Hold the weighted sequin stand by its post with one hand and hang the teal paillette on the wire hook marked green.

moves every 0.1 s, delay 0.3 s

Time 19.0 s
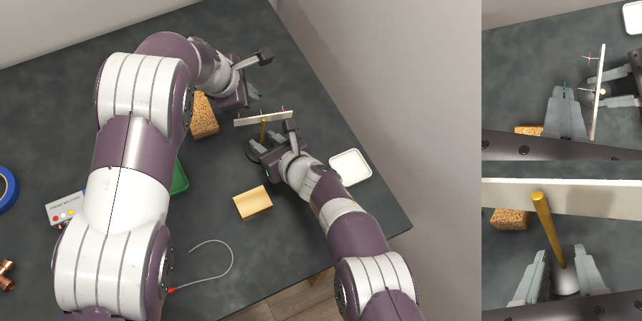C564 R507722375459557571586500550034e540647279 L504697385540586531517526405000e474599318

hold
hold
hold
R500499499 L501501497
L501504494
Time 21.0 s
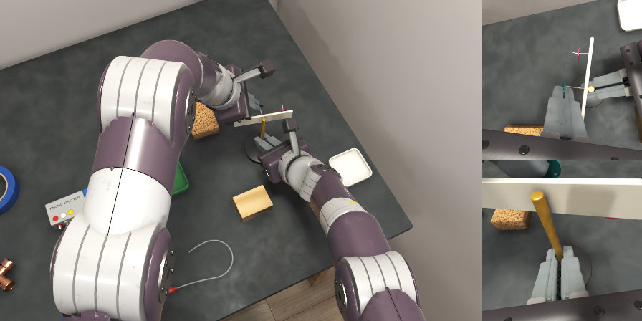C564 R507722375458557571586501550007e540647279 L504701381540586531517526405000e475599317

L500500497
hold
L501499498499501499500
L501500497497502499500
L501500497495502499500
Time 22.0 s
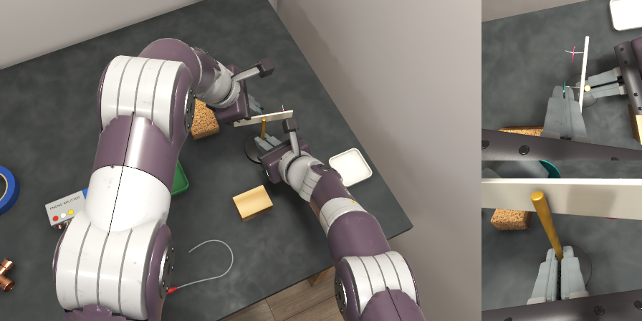C564 R507722375458557571586501550007e540647279 L505702380543587524514519403000e474601319

L501499498495502499500
L501500497495502500500
L501499497497501500500
hold
hold
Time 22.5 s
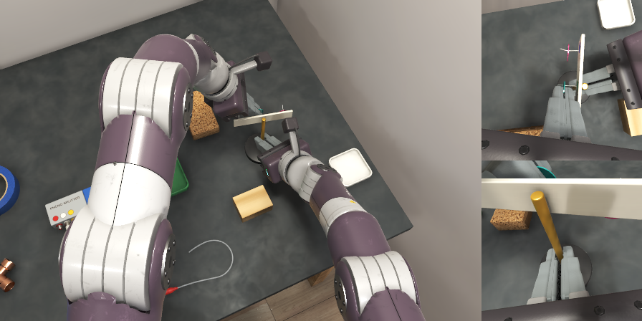C564 R507722375458557571586501550007e540647279 L505703379545589512510508401000e473605321

L500499499500500500500
hold
L500499499500500500510
L500498498500500500507
hold
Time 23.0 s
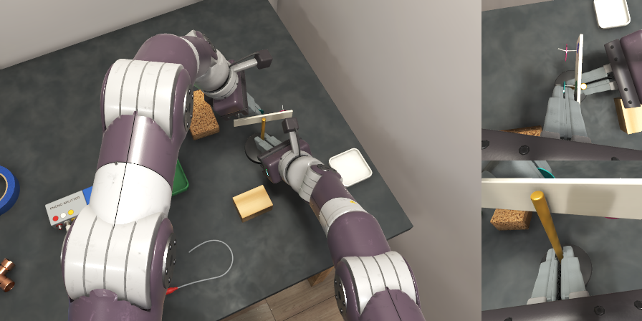C564 R507722375458557571586501550007e540647279 L505703379545589509509505401000e473606321

L501499499
hold
hold
L500498498
L499496499
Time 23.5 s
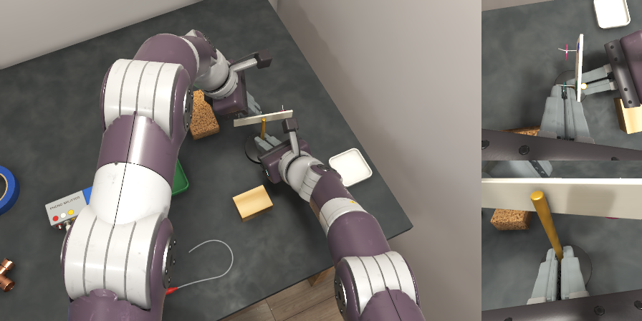C564 R507722375458557571586501550007e540647279 L505703379545589509509505401005e473606321

L497493500
L494488501
R501499499500501499527 L491483501500500500512
L488476503
R501498498501500500500 L487471505500500500522
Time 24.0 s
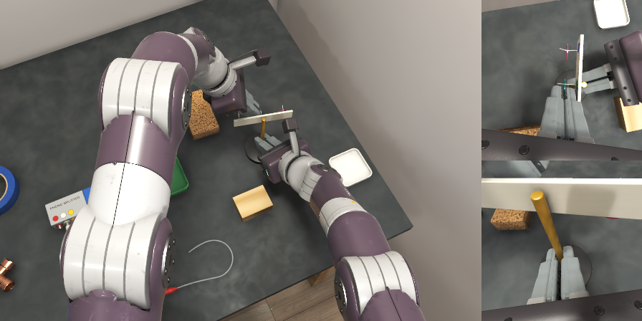C564 R507722375458557571586501550007e540647279 L504701379545589509509505401005e473605321

R502497495 L487470506
R504497492 L488473506500500500503
R507495487 L492480504
R510493481 L495488501
R512487478 L498494500
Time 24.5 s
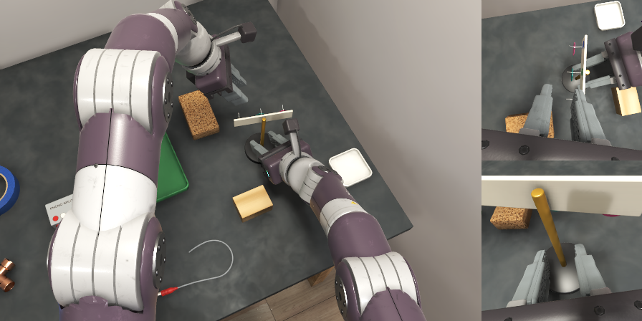C564 R508722374459557571587500550034e540647279 L497688382545589509509505401030e469599319

R513481476 L500497499
R512477477
R511477479
R508483484
R505489490
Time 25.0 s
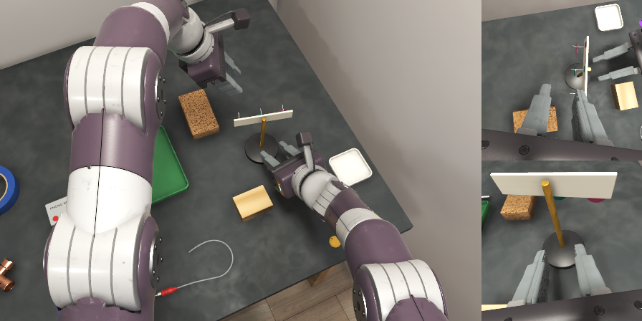C564 R514716364459557571587500550034e543636274 L495684384545589509509505401030e467597319

R502495495
R501498497 L500499499
hold
hold
hold
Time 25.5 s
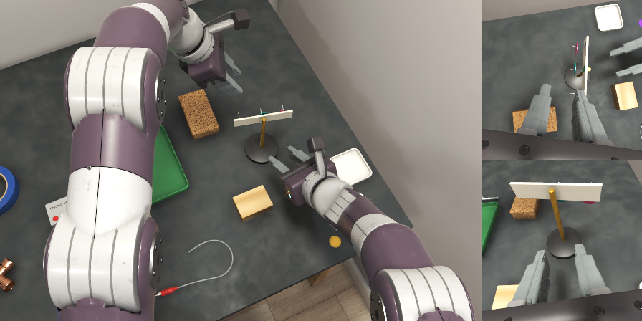C564 R517710359459557571587500550034e545626270 L495684383545589509509505401030e467597319

hold
hold
hold
hold
hold
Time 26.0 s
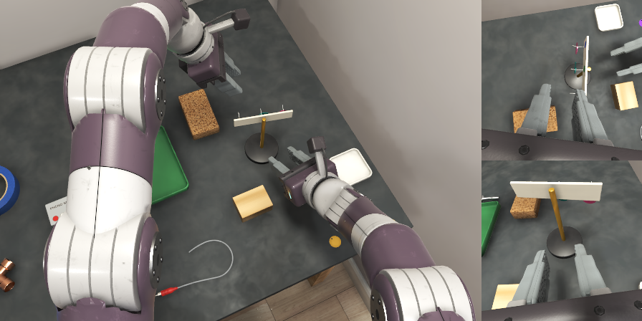C564 R517710358459557571587500550034e545626270 L495684383545589509509505401030e467597319

hold
hold
hold
hold
hold
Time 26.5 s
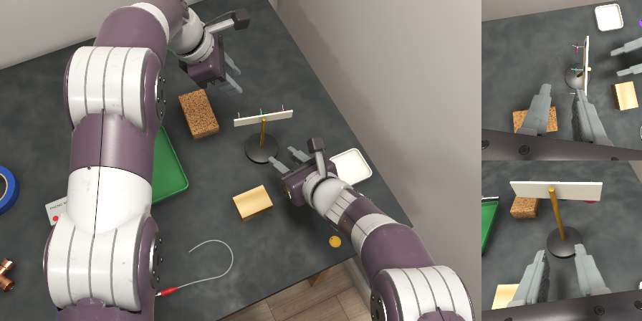C564 R517710358459557571587500550034e545626270 L495684384545589509509505401030e467597319

hold
hold
hold
hold
hold
